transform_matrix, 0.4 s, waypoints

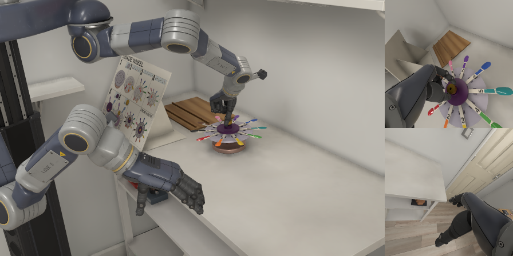R 568 -68 1009, 1 13 -99, 77 63 9, 96, tips 15 -12 123, 21 106 124, 4 106 125, -13 107 122, -28 104 102. L 300 559 903, 0 0 -100, 89 -46 0, 5, tips 0 -33 125, 31 -61 126, 7 -44 70, -10 -42 62, -22 -41 56. Base. Camera 1067 -600 1496, -57 71 -41, 80 60 -7
right matrix: -0.638 0.770 0.008 0.568 0.764 0.633 0.126 -0.068 0.092 0.087 -0.992 1.009; gripper: 0.096; thumb: 0.015 -0.012 0.123; index: 0.021 0.106 0.124; middle: 0.004 0.106 0.125; ring: -0.013 0.107 0.122; little: -0.028 0.104 0.102
left matrix: 0.459 0.889 -0.002 0.300 0.889 -0.459 -0.003 0.559 -0.004 0.000 -1.000 0.903; gripper: 0.005; thumb: 0.000 -0.033 0.125; index: 0.031 -0.061 0.126; middle: 0.007 -0.044 0.070; ring: -0.010 -0.042 0.062; little: -0.022 -0.041 0.056
base: 0.000 0.000 0.000

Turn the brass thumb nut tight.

right matrix: -0.638 0.770 0.009 0.568 0.764 0.632 0.127 -0.069 0.092 0.088 -0.992 1.009
left matrix: 0.460 0.888 -0.001 0.301 0.888 -0.460 -0.003 0.559 -0.003 0.000 -1.000 0.903; gripper: 0.019; thumb: 0.015 -0.023 0.124; index: 0.017 -0.070 0.126
